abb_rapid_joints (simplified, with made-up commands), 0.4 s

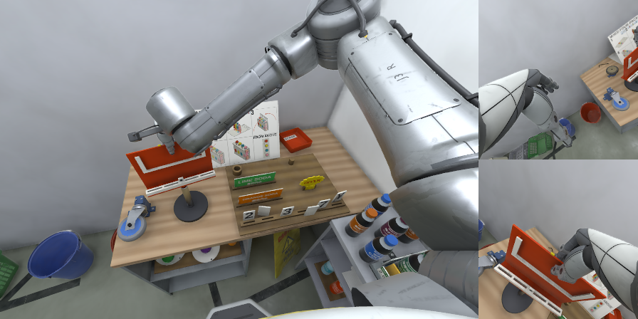R joints 103 30 -105 114 48 -59 109, 599 106 1175, 2 4 -100, 96 28 3, 0, tips 17 41 134, 25 56 136, 5 55 135, -11 53 131. L joints -4 83 51 126 92 -100 30, 418 530 1414, 0 0 -100, -100 0 0, 104, tips 9 10 133, 25 -112 135, 7 -113 135, -11 -113 131. Torso joints 911. Base. Head -12 48. Camera 132 -13 1608, 65 -14 -75, -21 -98 0
T_ROB_R: MoveAbsJ [103.0,30.3,-105.1,113.7,47.9,-59.2,108.7], v10, fine, tool0;
T_ROB_R: g_MoveTo 0.0;
T_ROB_R: Set_thumb [17.1,41.3,133.7];
T_ROB_R: Set_index [25.0,55.9,135.7];
T_ROB_R: Set_middle [5.4,54.6,134.8];
T_ROB_R: Set_ring [-10.6,52.7,131.2];
T_ROB_L: MoveAbsJ [-4.1,82.8,50.6,126.0,91.7,-100.3,30.1], v10, fine, tool0;
T_ROB_L: g_MoveTo 103.7;
T_ROB_L: Set_thumb [8.8,9.9,133.1];
T_ROB_L: Set_index [24.9,-112.5,134.8];
T_ROB_L: Set_middle [6.5,-112.6,135.3];
T_ROB_L: Set_ring [-11.3,-113.3,131.3];
Set_torso [911.0];
Set_base [0.0,0.0,0.0];
Set_head [-12.0,48.1];

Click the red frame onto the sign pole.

T_ROB_R: MoveAbsJ [103.1,30.1,-106.2,114.1,47.2,-58.9,109.8], v20, fine, tool0;
T_ROB_R: Set_thumb [17.0,82.3,110.7];
T_ROB_R: Set_index [18.7,29.7,121.6];
T_ROB_R: Set_middle [5.4,45.6,130.8];
T_ROB_R: Set_ring [-10.6,46.0,128.4];
T_ROB_L: MoveAbsJ [-4.2,82.8,50.6,126.1,91.7,-100.3,30.1], v10, fine, tool0;
